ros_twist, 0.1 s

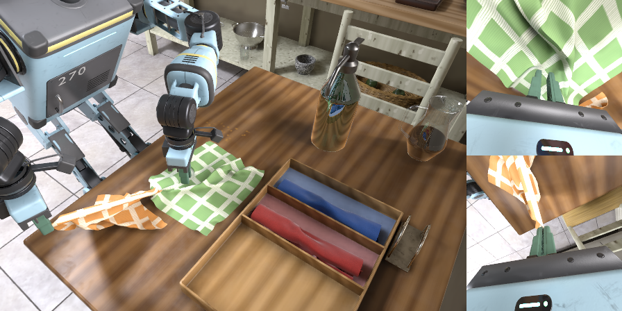R 517 -392 895, -1 1 -100, 97 -26 -1, 1. L 564 -70 773, 1 -2 -100, 49 -87 2, 12. Base. Camera 1020 -471 1446, -43 56 -71, 80 60 0

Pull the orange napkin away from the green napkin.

right_twist: {linear: {x: -0.003, y: -0.002, z: 0.001}, angular: {x: 0.00, y: 0.00, z: 0.00}}
right_gripper: {position: 0.000}
left_twist: {linear: {x: 0.001, y: 0.004, z: -0.023}, angular: {x: 0.00, y: 0.00, z: 0.00}}
left_gripper: {position: 0.013}
cmd_vel: {linear: {x: 0.000, y: 0.000}, angular: {z: 0.00}}
